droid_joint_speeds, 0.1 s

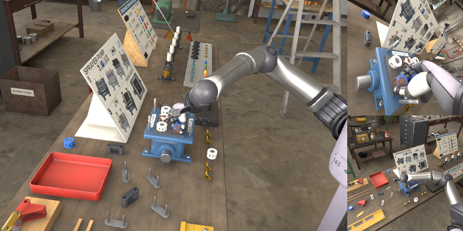R joints 125 37 54 85 -96 -95 112, 562 -250 121, 0 0 -100, 27 -96 0, 27, tips 13 19 105, 20 58 105, 5 59 105, -8 34 51. Torso joints 698. Base. Camera 805 552 677, -23 -82 -52, -97 22 8

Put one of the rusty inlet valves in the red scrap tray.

[0.05, -0.02, 0.01, -0.03, 0.03, -0.04, -0.05, 0.84, 0.000, 0.000, 0.000, 0.000, 0.000, 0.000, 0.000, -0.012, -0.001, 0.000, 0.000, -0.013, 0.000, 0.000, 0.000, 0.00]
